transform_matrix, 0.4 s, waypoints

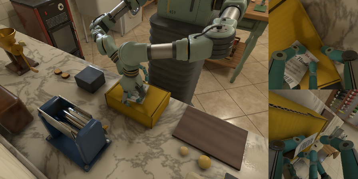R 470 -2 124, 1 83 -56, 1 56 83, 35, tips 0 -27 147, 22 12 147, -22 12 146. L 566 5 101, 3 0 -100, 100 2 3, 38, tips 0 27 146, 23 -13 147, -23 -14 147. Base. Camera 948 294 662, -57 -40 -72, -56 83 -3
right matrix: -1.000 0.011 0.015 0.470 0.019 0.558 0.829 -0.002 0.001 0.830 -0.558 0.124; gripper: 0.035; thumb: 0.000 -0.027 0.147; index: 0.022 0.012 0.147; middle: -0.022 0.012 0.146
left matrix: -0.020 0.999 0.033 0.566 1.000 0.020 -0.002 0.005 -0.003 0.033 -0.999 0.101; gripper: 0.038; thumb: 0.000 0.027 0.146; index: 0.023 -0.013 0.147; middle: -0.023 -0.014 0.147
base: 0.000 0.000 0.000

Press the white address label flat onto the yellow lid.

right matrix: -1.000 0.010 0.014 0.454 0.017 0.557 0.830 0.002 0.001 0.830 -0.557 0.126; gripper: 0.033; thumb: 0.000 -0.024 0.147; middle: -0.021 0.013 0.147
left matrix: -0.018 0.999 0.035 0.565 1.000 0.018 -0.001 0.006 -0.002 0.035 -0.999 0.097; gripper: 0.040; thumb: 0.000 0.027 0.147; index: 0.024 -0.013 0.148; middle: -0.026 -0.016 0.148
